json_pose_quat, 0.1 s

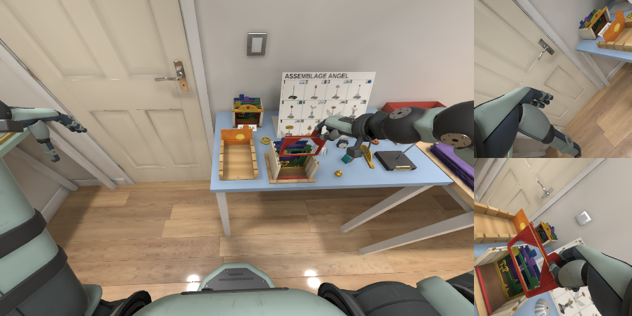R 482 -282 1017, 22 5 -97, 90 38 22, 0, tips 18 54 93, 18 64 107, 3 57 107, -8 27 57. L 421 398 1090, 0 0 -100, -100 0 0, 81, tips 13 10 103, 18 -89 104, 3 -89 105, -11 -90 102. Base. Camera 130 -5 1362, 64 -2 -77, -3 -100 0
{"right": {"position": [0.482, -0.282, 1.017], "rotation": [0.075, 0.553, 0.826, 0.083], "gripper": 0.000, "thumb": [0.018, 0.054, 0.093], "index": [0.018, 0.064, 0.107], "middle": [0.003, 0.057, 0.107], "ring": [-0.008, 0.027, 0.057]}, "left": {"position": [0.421, 0.398, 1.090], "rotation": [0.001, 0.707, -0.707, -0.001], "gripper": 0.081, "thumb": [0.013, 0.010, 0.103], "index": [0.018, -0.089, 0.104], "middle": [0.003, -0.089, 0.105], "ring": [-0.011, -0.090, 0.102]}, "base": [0.000, 0.000, 0.000]}

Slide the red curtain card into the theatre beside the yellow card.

{"right": {"position": [0.481, -0.283, 1.008], "rotation": [0.076, 0.553, 0.826, 0.081], "thumb": [0.018, 0.065, 0.083], "index": [0.018, 0.059, 0.106], "middle": [0.003, 0.052, 0.105], "ring": [-0.007, 0.027, 0.057]}, "left": {"position": [0.421, 0.399, 1.090], "rotation": [0.001, 0.707, -0.707, 0.000]}}
